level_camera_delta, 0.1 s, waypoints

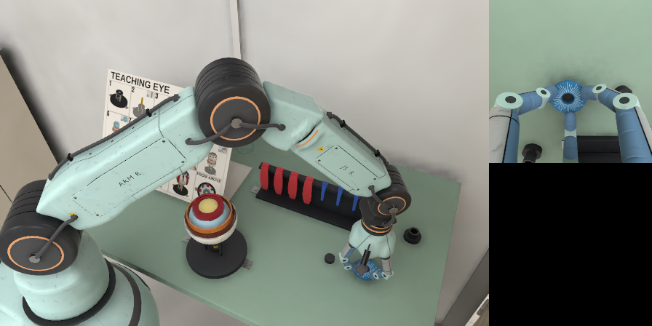R 226 818 495, 0 100 -1, -55 0 84, 38, tips 0 -28 146, 22 12 146, -25 14 146. Base. Camera 1646, -4 70 72, 100 6 0

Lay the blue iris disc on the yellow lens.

R500501500501500499485t500507497i490495496m511494497 B500501500
